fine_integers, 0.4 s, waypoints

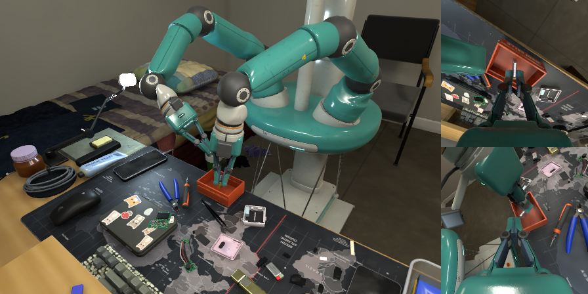R 603 -16 94, 2 83 -55, 88 -28 -39, 0. L 633 45 48, 11 -9 -99, -46 88 -14, 7. Camera 1074 398 503, -66 -53 -54, -61 79 -2
60274,-1621,9447,-19221,-11253,-6300,0,63317,4509,4840,-7404,29593,-1821,681

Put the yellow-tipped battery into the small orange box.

60253,-1621,9450,-19222,-11255,-6297,0,63315,4395,3183,-7409,29568,-1847,0
